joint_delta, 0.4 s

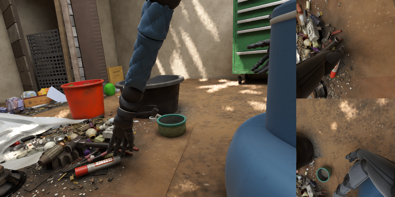R joints 11 -2 -11 108 22 -74 92, 484 -53 343, 11 91 -41, 24 -42 -87, 96, tips 17 -13 122, 29 106 123, 6 107 125, -18 107 121. L joints 24 21 5 30 -6 -28 -1, 273 554 85, -62 35 -70, -78 -21 59, 27, tips 58 -103 74, 33 -140 100, 6 -153 101, -22 -144 97. Torso joints 13. Camera -244 457 398, 97 -5 -24, -7 -99 -10

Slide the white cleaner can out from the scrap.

Rt500500500i500500500m500500500r500500500 L497500501502501500499500t500500500i501498497m500501500r500500500
